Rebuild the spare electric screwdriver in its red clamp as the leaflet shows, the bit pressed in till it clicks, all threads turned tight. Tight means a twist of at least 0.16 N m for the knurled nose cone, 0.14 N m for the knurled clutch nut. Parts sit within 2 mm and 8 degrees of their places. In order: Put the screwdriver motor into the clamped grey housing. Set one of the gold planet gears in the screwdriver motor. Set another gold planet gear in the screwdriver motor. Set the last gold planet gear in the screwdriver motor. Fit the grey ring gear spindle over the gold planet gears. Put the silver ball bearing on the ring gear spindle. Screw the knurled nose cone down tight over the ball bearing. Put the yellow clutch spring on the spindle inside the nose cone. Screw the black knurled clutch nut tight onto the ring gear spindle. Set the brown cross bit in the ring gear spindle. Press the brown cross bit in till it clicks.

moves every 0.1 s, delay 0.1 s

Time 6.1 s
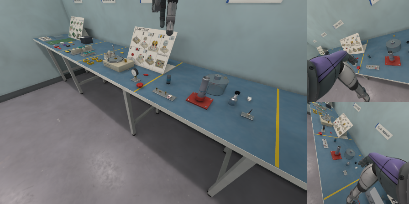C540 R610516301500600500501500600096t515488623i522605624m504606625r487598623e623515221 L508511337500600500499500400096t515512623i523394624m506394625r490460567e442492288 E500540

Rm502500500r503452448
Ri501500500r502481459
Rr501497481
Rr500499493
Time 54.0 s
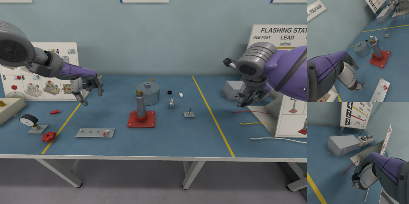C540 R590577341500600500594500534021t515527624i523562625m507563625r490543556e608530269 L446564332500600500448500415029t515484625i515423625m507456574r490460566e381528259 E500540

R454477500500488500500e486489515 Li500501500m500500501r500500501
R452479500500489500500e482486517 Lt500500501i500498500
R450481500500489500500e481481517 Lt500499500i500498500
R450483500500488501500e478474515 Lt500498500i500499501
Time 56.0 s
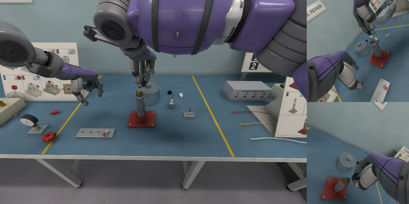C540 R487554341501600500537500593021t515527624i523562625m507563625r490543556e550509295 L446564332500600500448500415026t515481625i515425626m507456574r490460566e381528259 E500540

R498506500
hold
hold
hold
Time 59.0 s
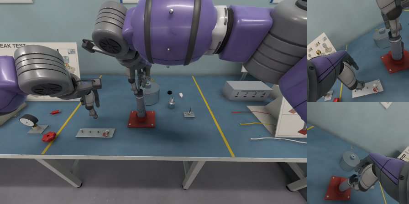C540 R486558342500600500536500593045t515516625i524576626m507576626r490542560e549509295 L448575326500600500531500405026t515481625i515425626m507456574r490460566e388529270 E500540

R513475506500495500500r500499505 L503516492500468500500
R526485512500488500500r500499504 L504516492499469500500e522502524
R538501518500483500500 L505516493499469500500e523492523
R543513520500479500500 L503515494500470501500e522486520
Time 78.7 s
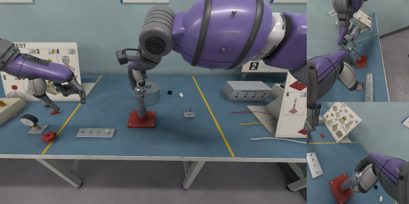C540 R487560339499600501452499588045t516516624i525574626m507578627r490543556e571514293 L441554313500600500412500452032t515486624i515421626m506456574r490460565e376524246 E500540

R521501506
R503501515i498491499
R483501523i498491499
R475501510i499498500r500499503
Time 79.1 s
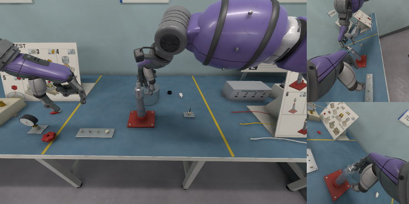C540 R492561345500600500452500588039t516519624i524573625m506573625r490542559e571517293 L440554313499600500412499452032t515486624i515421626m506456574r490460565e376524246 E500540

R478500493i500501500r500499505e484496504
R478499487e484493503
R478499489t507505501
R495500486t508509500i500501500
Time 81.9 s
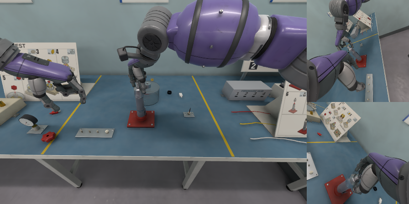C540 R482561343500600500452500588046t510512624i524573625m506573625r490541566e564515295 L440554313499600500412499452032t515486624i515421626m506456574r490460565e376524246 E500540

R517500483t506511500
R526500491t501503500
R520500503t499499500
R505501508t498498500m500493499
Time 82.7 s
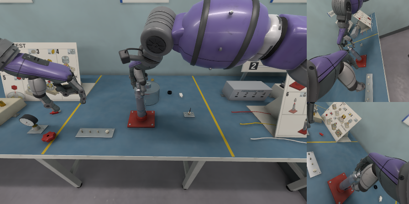C540 R486561341500600500452500588037t516520624i524572625m506573625r490541566e570515293 L441554313499600500412500452032t515486624i515421626m506456574r490460565e376524246 E500540

hold
hold
R497500505
R493500509
R485500505
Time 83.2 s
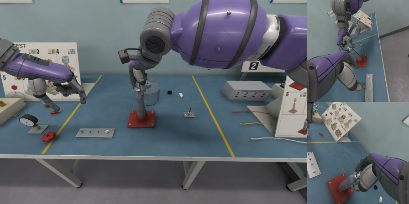C540 R486561342500600500452500588041t515518624i524574625m506573625r490541566e567515294 L441554313499600500412500452032t515486624i515421626m506456574r490460565e376524246 E500540

R482500498
R498500488t502509500
R518500483t501510500
R525500492t500503500
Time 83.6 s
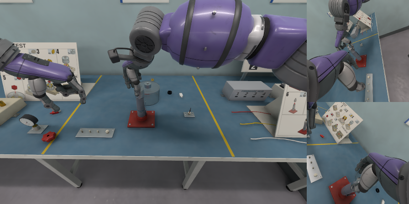C540 R483561340500600500452500588039t515520625i524574625m506573625r490541566e569515293 L441554313500600500412500452032t515486624i515421626m506456574r490460565e376524246 E500540

R522500503t500499500e517498494
R522501507
R521501507i499493500m500494499
R504501516i498490499m500499499
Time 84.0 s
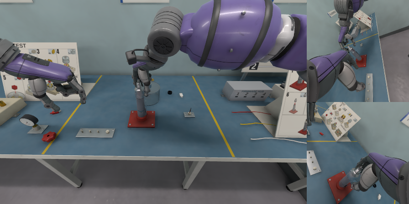C540 R493561340500600501452499588042t515520625i525581626m506574625r490541566e576515291 L441554313500600500412500452032t515486624i515421626m506456574r490460565e376524246 E500540

R483500523i499491499
R475500510i500498500m500501500
R478501492i500502500
R478500487
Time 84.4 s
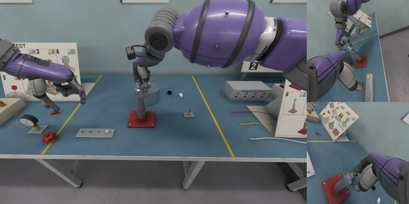C540 R487561346500600500452500588040t510517624i524571625m507573625r490541566e568516294 L441554313499600500412499452032t515486624i515421626m506456574r490460565e376524246 E500540

R478499489t508505500
R494500486t509509500e502494498
R517500483t506511499
R526500491t501503499
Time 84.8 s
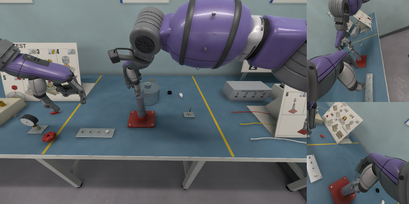C540 R482561341500600500452500588040t516518625i523573625m507573625r490541566e566515294 L441554313500600500412500452032t515486624i515421626m506456574r490460565e376524246 E500540

R522499503t498499500
R522501507m499493499
R520501507i499492500m499494499
R504500516i499490499m500499499
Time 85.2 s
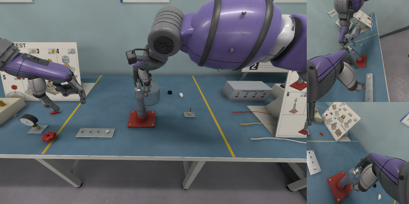C540 R493561340500600501452499588042t516520624i524581626m506573625r490541566e576515291 L441554312500600500412500452032t515486624i515421626m506456574r490460565e376524246 E500540

R483500523i499491499m500501500
R475501510i500498500e475498508
R478501492i500502500e483494504
R478499487
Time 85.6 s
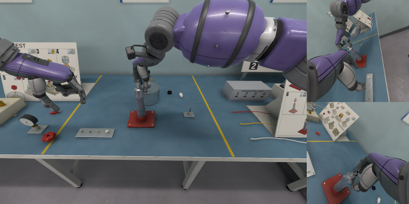C540 R488561346500600500452500588039t512518624i523571625m506574625r490541566e569516293 L441554312499600500412499452032t515486624i515421626m506456574r490460565e376524246 E500540

R477499488t508505500i500502500
R495500486t509509500
R517500484t506510499
R526500491t501503500
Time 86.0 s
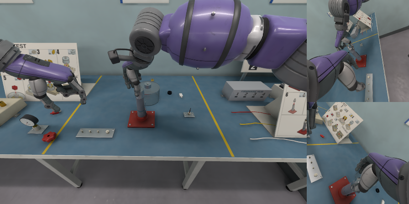C540 R482562341500600500452500588040t516519624i523574625m506574625r490541566e566515294 L441555313500600500412500452032t515486624i515421626m506456574r490460565e377524246 E500540

R523500503t498499500
R522501507m500493499
R521501507i499492500m500494499e513500495
R503501515i499490499m500499499e494499502
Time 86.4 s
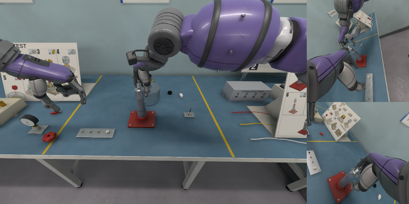C540 R493561340500600501452499588042t516521624i524581626m506574625r490541566e576516291 L441555313500600500412500452032t515486624i515421626m506456574r490460565e376524246 E500540

R483500523i499490499m500501500e475500509
R475500511i500498500
R478500493i500502500
R478500487
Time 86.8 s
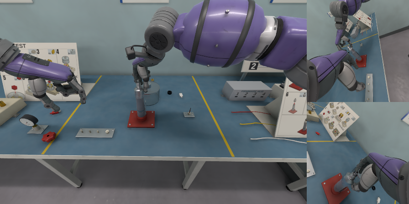C540 R487561346500600500452500588040t510517624i524571625m506574625r490541566e568515294 L441554313499600500412500452032t515486624i515421626m506456574r490460565e376524246 E500540

R477500488t508505500i500502500
R495500486t509510500
R517500483t506511500
R526500491t501503500e524496492
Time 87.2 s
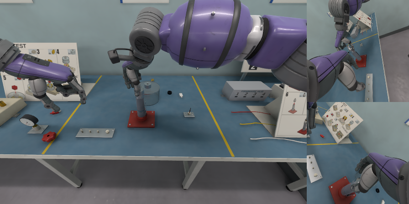C540 R483561340500600500452500588039t516520624i524573625m506574625r490541566e569515293 L441554313500600500412500452032t515486624i515421626m506456574r490460565e377524246 E500540

R520500503t499499500e514498495
R505501507t498498500m499493499
R493501506i499493500m499494499
R491500503t499499500m500498499
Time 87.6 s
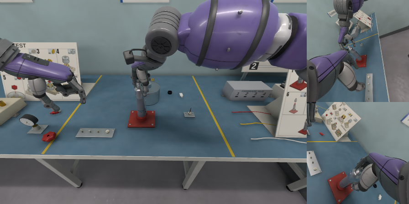C540 R488561340500600500452500588039t516521624i524576625m506574625r490541566e570514293 L441554313499600500412500452032t515486624i515421626m506456574r490460565e376524246 E500540

Rm500501500
Ri500500499
Ri500501500
R500500501
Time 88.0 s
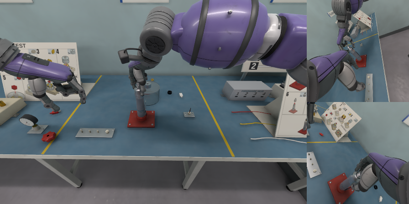C540 R486561341500600500452500588038t515520624i524572625m506574625r490541566e569514293 L441554313499600500412500452032t515486624i515421626m506456574r490460565e376524246 E500540

R497500505
R493500509
R485500505
R482500498t501505500
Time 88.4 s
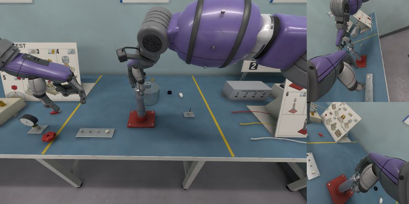C540 R483561343500600500452500588046t513512625i524573626m506574625r490541566e566515294 L440554313499600500412499452032t515486624i515421626m506456574r490460565e376524246 E500540

R497500488t502509500
R518500483t502509500
R526500491t500503500
R522500504t500499500e518500494
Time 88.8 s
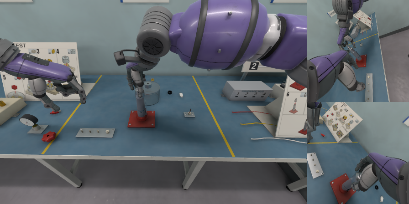C540 R486561338499600501452499588040t516521625i524574626m506579626r490541566e569515293 L441554313499600500412500452032t515486624i515421626m506456574r490460565e376524246 E500540

R522502507m500493499e516499494
R521501507i498492499m500494499
R504501515i498490499m500499500
R484500523i499490499
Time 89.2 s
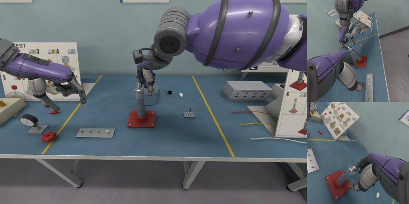C540 R494561342500600500452499588039t515520625i524576626m506572625r490541566e576515291 L441554313499600500412500452032t515486624i515421626m506456574r490460565e376524246 E500540

R475500511i500498500
R478501493i500502500
R478500487
R477500488t508505500
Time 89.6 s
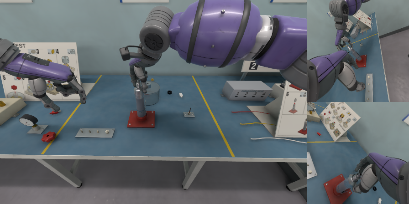C540 R484561344500600500452500588046t509513624i523573625m506573625r490541566e566515294 L440554313499600500412499452032t515486624i515421626m506456574r490460565e376524246 E500540

R494500486t509509500e500495499
R517501483t506510499e521494493
R526500491t500503500
R523499503t498499500
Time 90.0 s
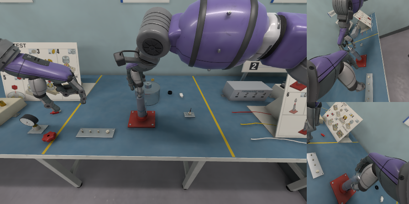C540 R487561338499600501452499588041t517522624i524577626m507580627r490541566e571514292 L440554313499600500412500452032t515486624i515421626m506456574r490460565e376524246 E500540

R522501507m499493498
R520501507i499492499m500494498
R504501516i499489499m500498500
R483500523i499490499m500500501
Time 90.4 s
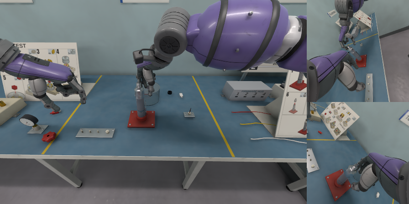C540 R493561343499600500452499588038t515520624i524574625m506572625r490541566e574516292 L440554313499600500412499452032t515486624i515421626m506456574r490460565e376524246 E500540

R475500510i500498500
R478500493i500502501m500501500
R478499487e484494503
R477500489t508505500i500502500e483494503
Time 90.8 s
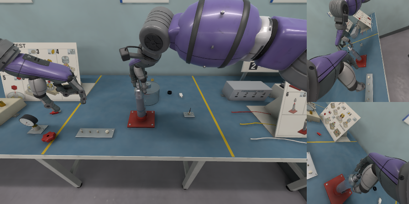C540 R485561344500600500452500588044t508514624i524572626m506573626r490541566e567516294 L440554313499600500412499452032t515486624i515421626m506456574r490460565e376524246 E500540

R494500486t509509500
R518500483t506511500
R526500491t501503500
R522499503t498499500
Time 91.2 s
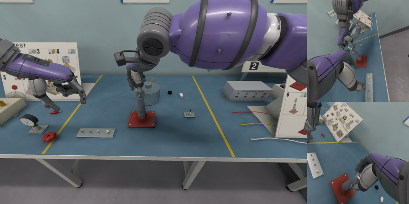C540 R486561338499600501452499588039t518522624i524574625m507579626r490541566e569514293 L441554313500600500412500452032t515486624i515421626m506456574r490460565e376524246 E500540

R522501507m500493499
R521501507i499492500m500494499
R504501515i498489499m500498499
R483500523i499490499m500500499e475500509
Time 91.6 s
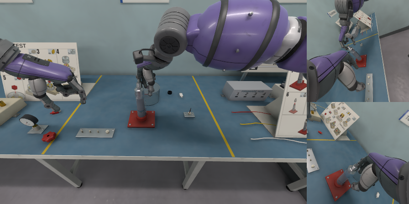C540 R494561342500600500452499588039t515520624i524576626m506573625r490541566e576516291 L440554313499600500412500452032t515486624i515421626m506456574r490460565e376524246 E500540

R475500511i500498500m500501500e473495508
R480501493i500502500
R491503484
R499506485t508505500i500502500
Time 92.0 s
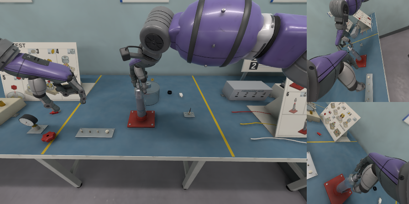C540 R486561343500600500452500588042t511516624i523572625m506573625r490541566e568514294 L440554312499600500412499452032t515486624i515421626m506456574r490460565e376524246 E500540

R502506492t507505500
Rt502502500
Rt499500500
hold
Rt499502500i500498500m500498500
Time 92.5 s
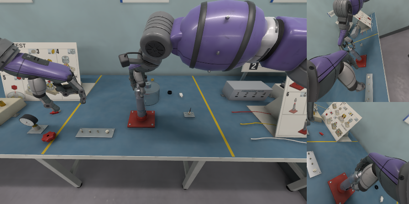C540 R486563341500600500452500588038t516521624i524573625m506573625r490541566e569515293 L441554313499600500412500452032t515486624i515421626m506456574r490460565e376524246 E500540

R500500500500502500500t499505500i500495500m500495500
R500500500500503500500
R500500500500505500500t499500500i500495500m500495500
R500500500500508500500t500505499i500498499m500498499
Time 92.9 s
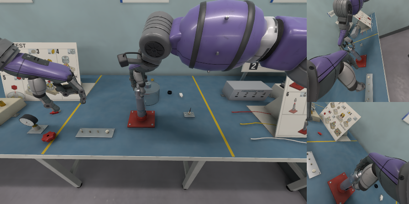C540 R486563341500600500456500590032t515523625i524569626m506570626r490541566e569515293 L441554312499600500412500452032t515486624i515421626m506456574r490460565e376524246 E500540

R500500500500512500500t502517495i499493498m499493497r500500498
R500500499500515500500t504528491i498489497m499488495r500500497
R500499500500516500500t504529490i498487496m499487495r500500497
R500499500500516500500i498486496m500486495r500500497
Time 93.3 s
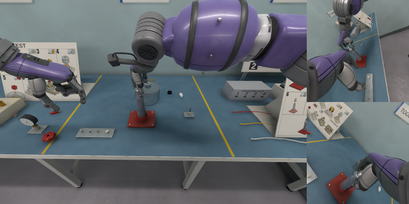C540 R486563341500600500475500597028t513526624i524569625m506569625r490541563e565513294 L441554312499600500412500452032t515486624i515421626m506456574r490460565e376524246 E500540

R500499500500516500500t505528491r500500497e487492501
R500500500500516500500r500500497
R501500500500516499500t507528490r500501497
R501500500500516499500
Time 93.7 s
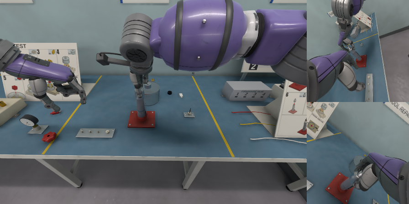C540 R486564341500600500496500600028t512526624i524568625m507570625r490541560e561512295 L441555313499600500412500452032t515486624i515421626m506456574r490460565e376524246 E500540

R501500500500512500500t509528490m499485494r500501497
R501500500500509500500
R501500500500506500500
R500500500500506500500
